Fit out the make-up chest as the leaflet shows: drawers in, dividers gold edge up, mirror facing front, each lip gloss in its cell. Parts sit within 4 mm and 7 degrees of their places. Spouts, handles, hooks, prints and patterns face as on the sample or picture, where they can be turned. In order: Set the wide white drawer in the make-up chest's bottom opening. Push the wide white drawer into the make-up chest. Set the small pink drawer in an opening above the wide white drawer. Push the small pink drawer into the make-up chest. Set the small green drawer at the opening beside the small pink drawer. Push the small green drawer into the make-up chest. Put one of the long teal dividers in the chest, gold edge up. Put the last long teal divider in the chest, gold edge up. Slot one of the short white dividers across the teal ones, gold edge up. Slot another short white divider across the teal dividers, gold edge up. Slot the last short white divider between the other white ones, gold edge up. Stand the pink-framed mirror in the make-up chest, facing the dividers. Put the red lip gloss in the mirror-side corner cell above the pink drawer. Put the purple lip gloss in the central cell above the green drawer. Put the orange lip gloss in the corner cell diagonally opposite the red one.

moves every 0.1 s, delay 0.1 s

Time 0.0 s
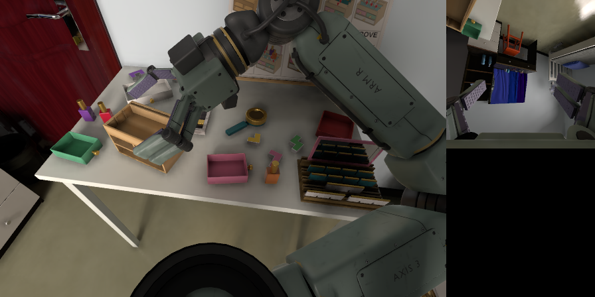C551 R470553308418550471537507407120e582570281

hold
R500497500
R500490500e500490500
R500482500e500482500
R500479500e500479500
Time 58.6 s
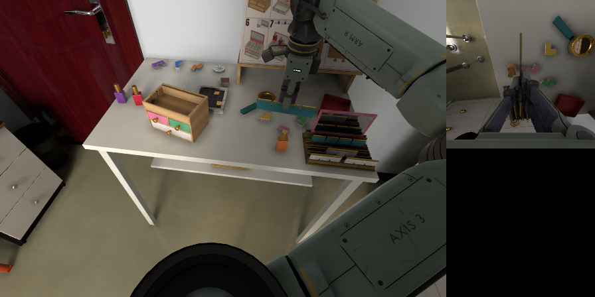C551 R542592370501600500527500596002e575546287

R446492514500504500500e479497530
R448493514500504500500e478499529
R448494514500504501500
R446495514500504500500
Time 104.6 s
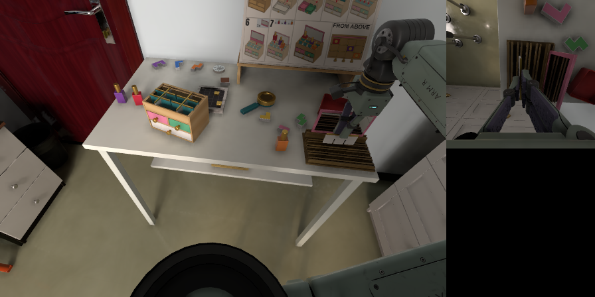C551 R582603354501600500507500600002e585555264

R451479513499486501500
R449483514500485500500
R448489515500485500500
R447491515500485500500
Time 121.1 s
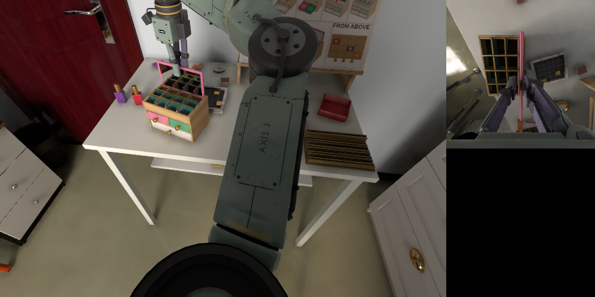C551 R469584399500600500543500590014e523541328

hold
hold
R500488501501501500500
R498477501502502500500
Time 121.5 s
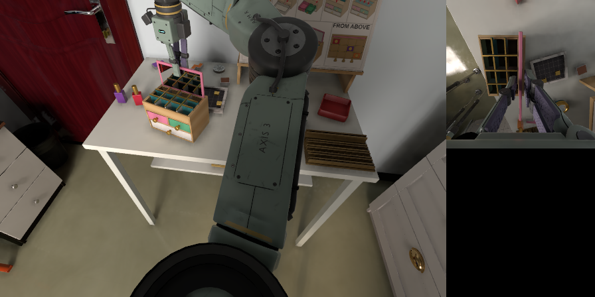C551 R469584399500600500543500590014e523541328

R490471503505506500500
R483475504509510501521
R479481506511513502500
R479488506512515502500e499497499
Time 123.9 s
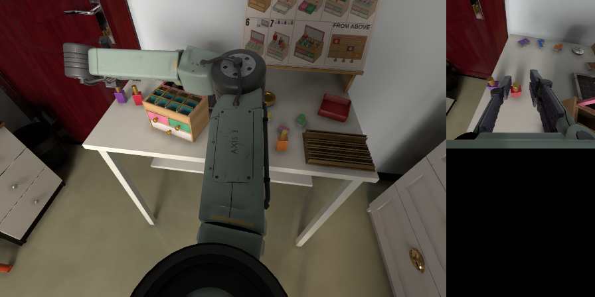C551 R424598413501561579600495503035e508557336

R497507501
hold
R500499500
hold
R500501500
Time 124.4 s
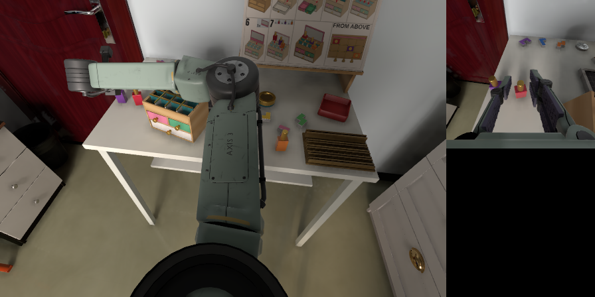C551 R421603413501558582600500499035e507560337

R501507502500499500500
R501514504500498500500
R501518506
R500519506500499500500
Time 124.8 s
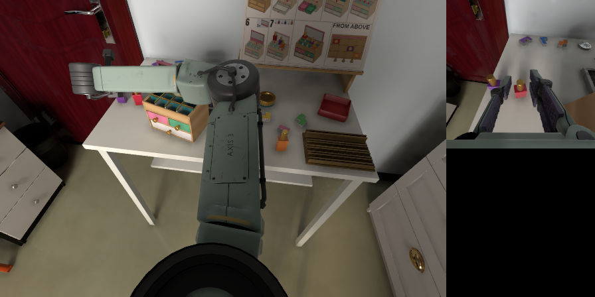C551 R421606414500558582600500500035e507561337

R500516504500499500500
R500511503
R500505502
R500502501
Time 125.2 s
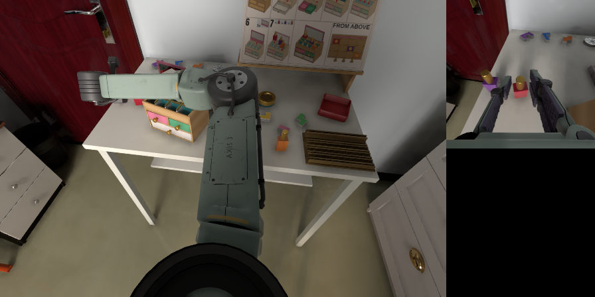C551 R421613416499558582600500502035e507565337

hold
R500500500500500500475
hold
hold
hold
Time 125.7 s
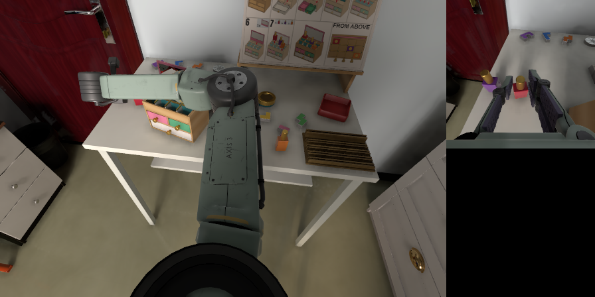C551 R421613416499558582600500502026e507565337

hold
hold
hold
hold
R500491497500501500500
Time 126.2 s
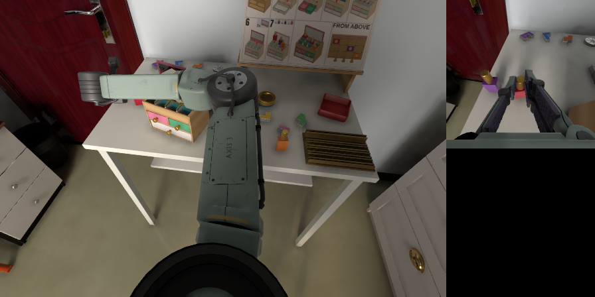C551 R421613416499558582600500502016e507565337

R500481493500502500500
R500470483500506500500
R500465473500510500500
R502462465500513500500
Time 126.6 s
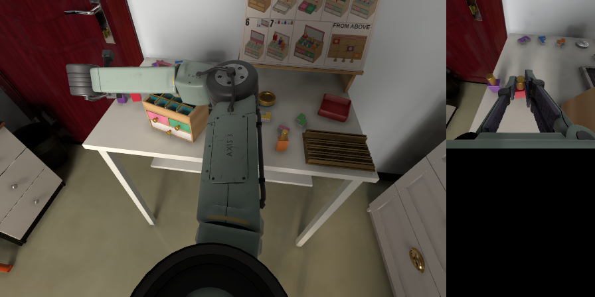C551 R421604411503557582600500496016e506561337

R507459463500516500500e487473495
R513458466500517500500
R519457470500518499500
R528460476499519499500
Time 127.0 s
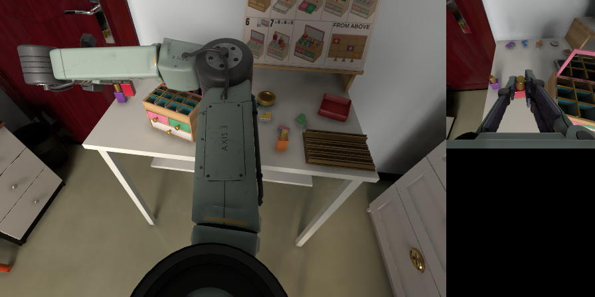C551 R425587397520557580597501475016e502551335

R536467483499520500500
R544480491500520500500
R546494500500518499500
R540504510500514499500
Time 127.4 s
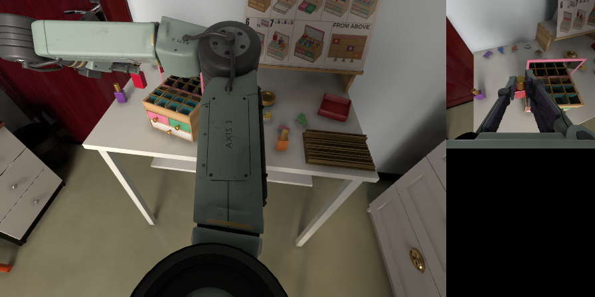C551 R440576391540557571587501451016e504544333

R530509517500509500500
R518510517
R511508514
R504504507
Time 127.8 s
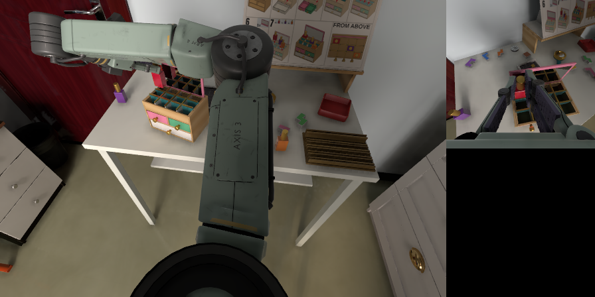C551 R451579397548558566581500441016e509545333

hold
hold
R500503501500500499500
R500507501
R500508500
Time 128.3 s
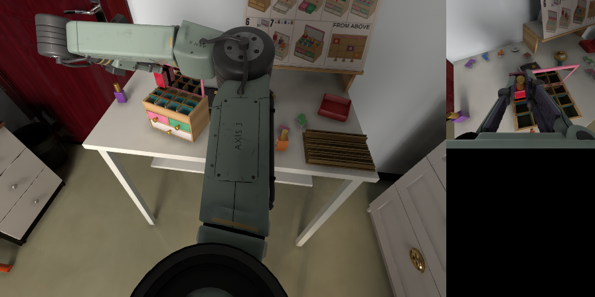C551 R452580398548557567581500442016e509546333

R500506500
R500504500
R500504500499500500500
hold
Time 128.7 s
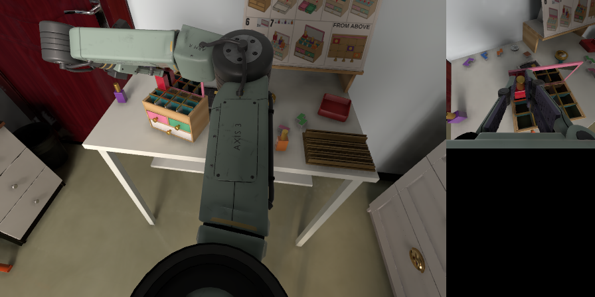C551 R452583398548557567581500442016e509547333

hold
hold
R500506500
R500512500e499498500
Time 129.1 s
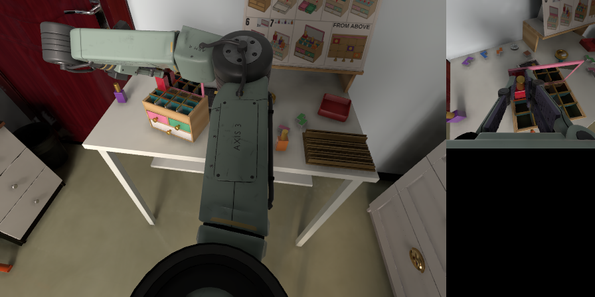C551 R452584398548558566581499442016e509548333

R500515500e498495499
R499513499e498496499
R500512499500500500500
R500509500
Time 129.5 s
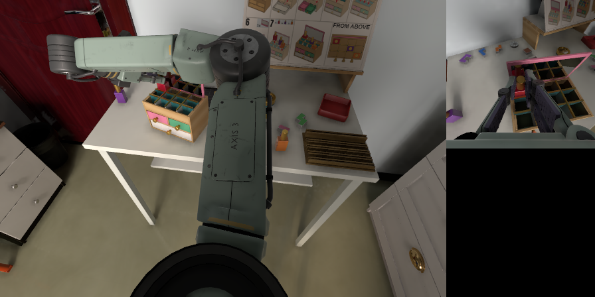C551 R452589398548557566581499442016e509547333

R500505501
hold
R500501500
hold
R500501500500500500510
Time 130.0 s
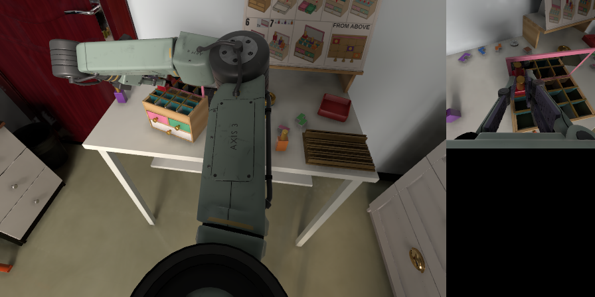C551 R452591398548557566581499442016e509548334

hold
hold
hold
hold
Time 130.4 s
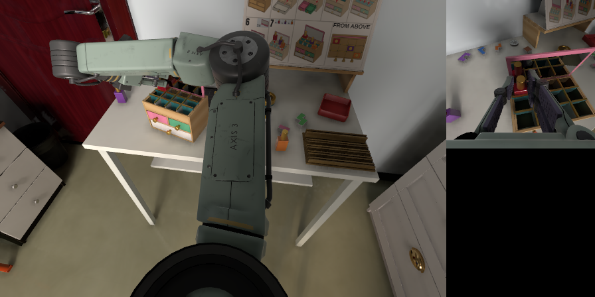C551 R452591398548557566581499442026e509548334

hold
R498490498
R494480496499498500500
R488473497497495501500
R484472501495492501509
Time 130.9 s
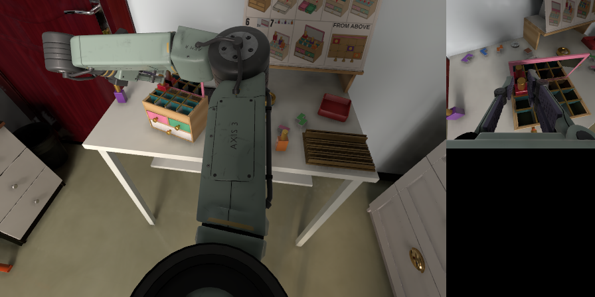C551 R451587398548557566582499442026e508546333

R480475506493489501500
R477480510492486501500
R474485513492483502500
R475493513493482502500
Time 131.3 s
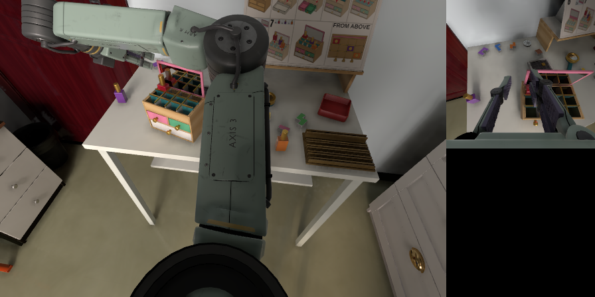C551 R441576400535566567591495458035e506541332

R474503513494482502500
R474512513495482502500
R474519512496482502500
R475523512497481502500
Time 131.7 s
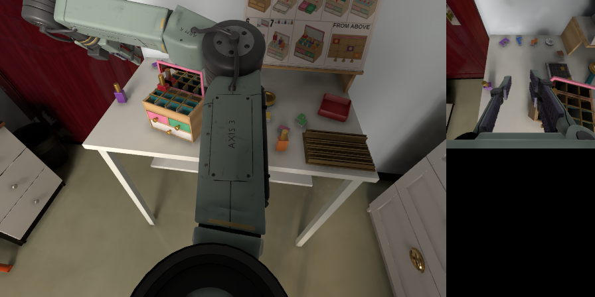C551 R432577405518572567598495480035e505543333

R475525513498481502500
R475526513498481502500
R475526512499481502500
R475526512501481503500
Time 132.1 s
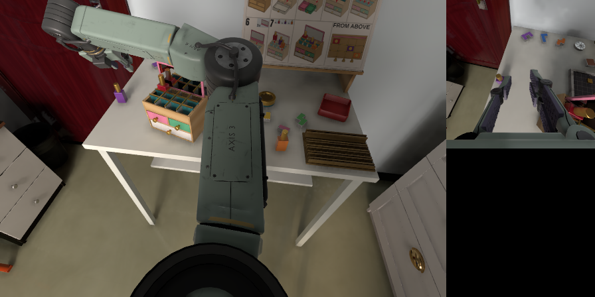C551 R420588411496575566599497509035e505551335

R476526512502481503500
R477523512502483503500
R480520510502485502500
R483517508503488502500
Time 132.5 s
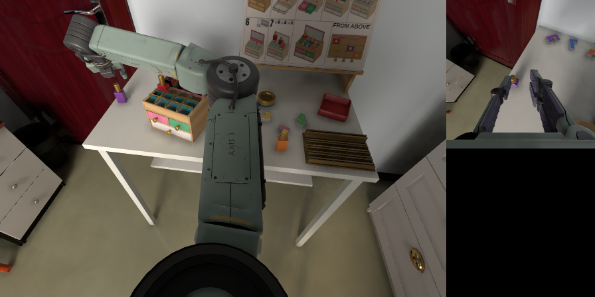C551 R410598416477573564594500534035e506559337

R488513506503491502500
R492509504502494501500
R496504502
R499501500500499500500
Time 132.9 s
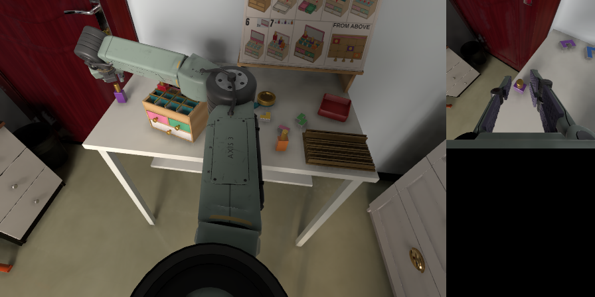C551 R406603418469571563590500544035e505565337

hold
hold
R499508501
R498515503
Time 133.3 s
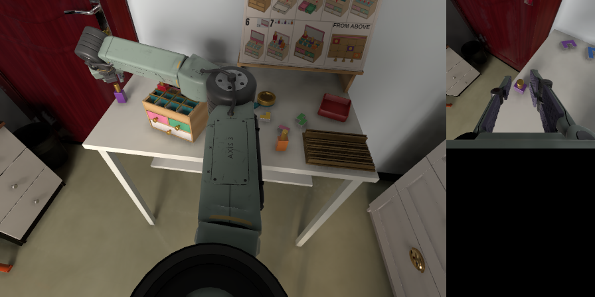C551 R406603418468571563589500545035e505565337

R498520504
R498519504
R499516503
R499512502
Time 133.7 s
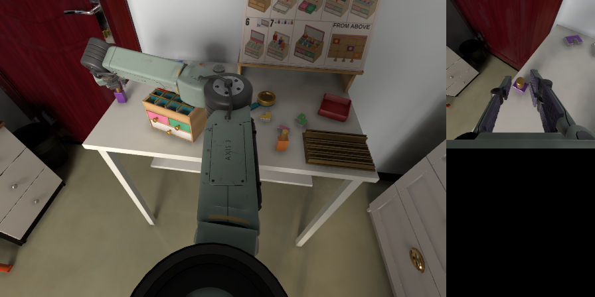C551 R405610419468571563589500545035e504568338

R500507501
hold
hold
R500499500500499500475
hold
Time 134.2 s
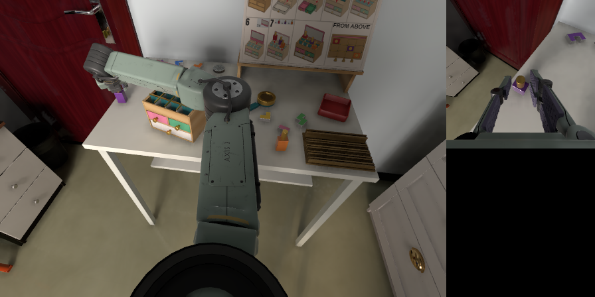C551 R405613420468571563589500545035e503570338

hold
hold
hold
hold
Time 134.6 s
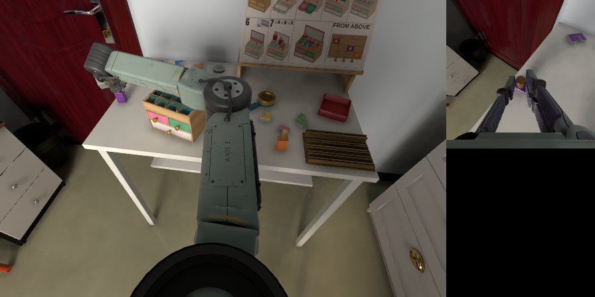C551 R405613420468571563589500546016e504570338

hold
hold
R501491498500501500500
R503482494
R509473484500503500500
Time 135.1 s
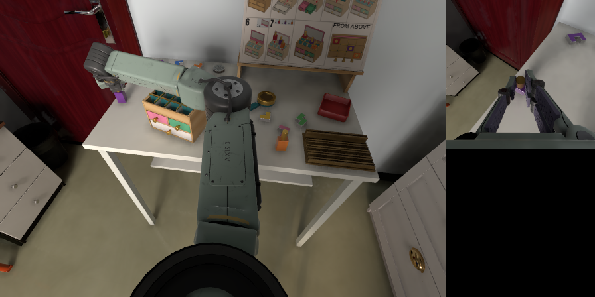C551 R405612420468571563589500545016e504570338

R515470474500504500500
R521468467500505500500
R525468464499506500500
R528468465499507500500
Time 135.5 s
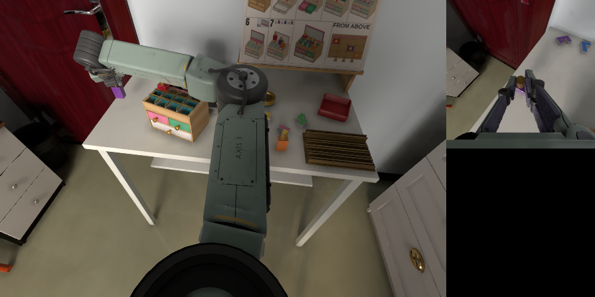C551 R409602412470570565591500542016e512562336

R530467466499507500500
R533467469499507500500
R535468472499507500500
R539470475499508499500
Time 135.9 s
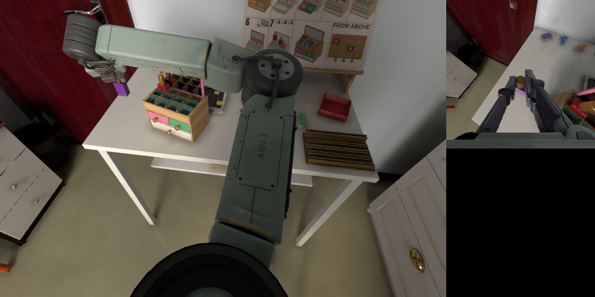C551 R422587396477570567595501532016e523553332

R542474478499508499500
R548483481500508500500
R551493484500508500500
R553500489499509500500
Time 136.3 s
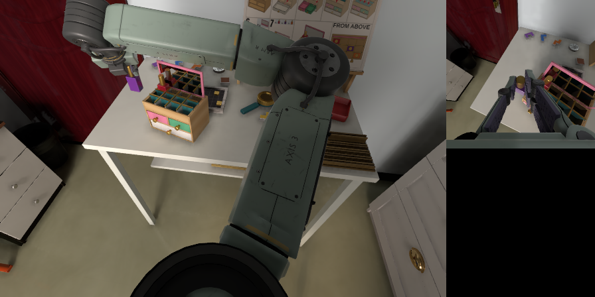C551 R439576387484570569598501522016e537547325

R552504492499508499500
R545508496499507499500
R535510499500505500500
R526509501500504500500
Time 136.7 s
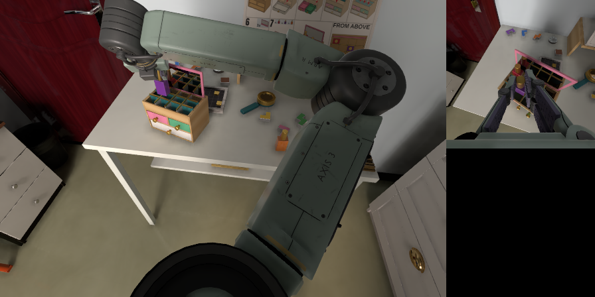C551 R458577383491571570599500513016e551548316

R518507501
R509503500499501500500
hold
R500500500500501500500
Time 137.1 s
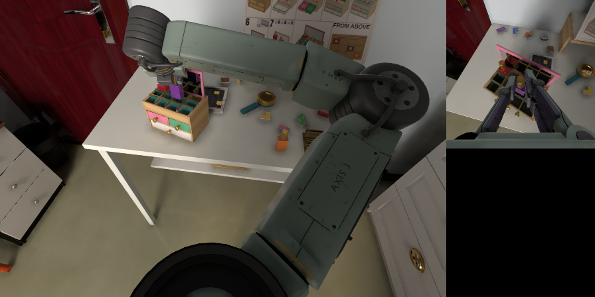C551 R468580383494571570600500508016e557550313

hold
hold
R499503500500499499500
R499506499499499499500
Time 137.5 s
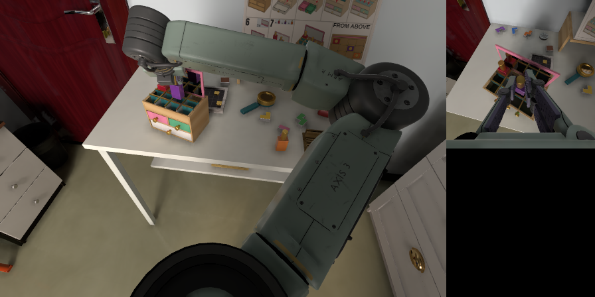C551 R468580383495571570600500507016e556550313

R499507499
R500506500
R500505500
R500504500
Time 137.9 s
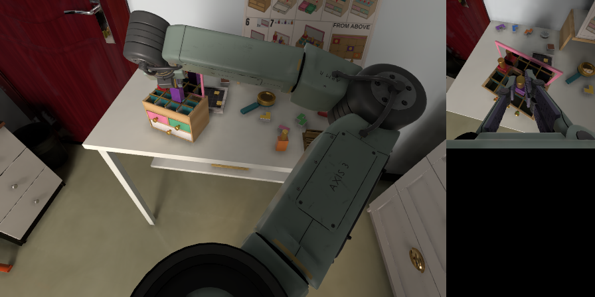C551 R468583383495571570600500508016e556550313

R500502500
hold
hold
R500506500
R500512500
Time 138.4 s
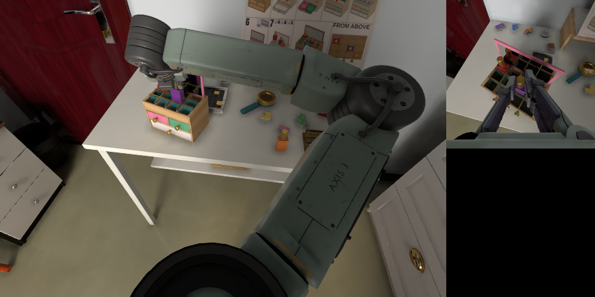C551 R468584383495571570600500508016e556551313

R500515500
R500514500
R500512499
R500509500
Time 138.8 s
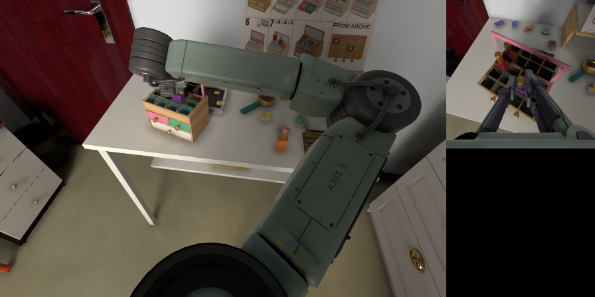C551 R468589383495571570600500508016e557553314

R501505500
hold
hold
hold
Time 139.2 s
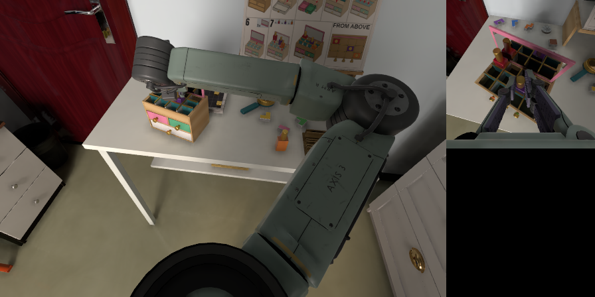C551 R468591383495571570600500508016e557555314

R500501500500500499510
hold
hold
hold
hold
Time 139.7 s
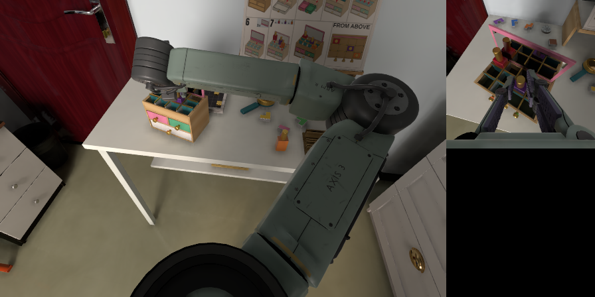C551 R468591383495571570600499508026e557554314

hold
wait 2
R501490497
R502479494500500500509
R507471493
